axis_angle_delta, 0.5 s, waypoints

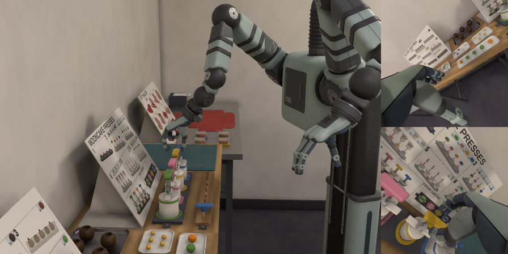R 497 -126 146, 2 1 -100, 90 -44 1, 36, tips 12 15 104, 20 64 105, 5 63 105, -8 34 55. L 308 471 273, 0 0 -100, -100 0 0, 81, tips 13 10 103, 18 -89 104, 3 -89 105, -11 -90 102. Base. Camera 805 1329 625, -23 -94 -26, -97 25 -2

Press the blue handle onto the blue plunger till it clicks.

right position: -2.7 2.7 3.5; rotation: -0.01 0.00 1.00 14.3; gripper: 3.4; thumb: 0.0 0.2 0.0; index: 0.0 0.0 0.0; middle: 0.0 0.0 0.0; ring: 0.0 0.0 0.0
left position: -0.1 0.0 0.0
base: 0.0 0.0 0.0
